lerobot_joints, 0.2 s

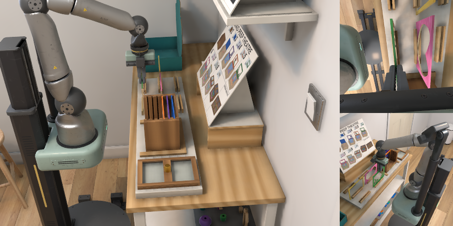R joints 5 -14 21 130 6 63 -77, 312 98 164, 0 0 -100, 100 1 0, 3. Torso joints 408. Camera 374 -1285 871, 3 85 -53, 100 -5 -3
{"j1.pos": 4.6, "j2.pos": -14.1, "j3.pos": 20.7, "j4.pos": 130.1, "j5.pos": 5.7, "j6.pos": 63.2, "j7.pos": -77.4, "grip.pos": 3, "t1.pos": 408.3}

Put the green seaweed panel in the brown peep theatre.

{"j1.pos": 4.3, "j2.pos": -16.3, "j3.pos": 19.5, "j4.pos": 124.7, "j5.pos": 5.8, "j6.pos": 70.8, "j7.pos": -77.9, "grip.pos": 0, "t1.pos": 408.3}
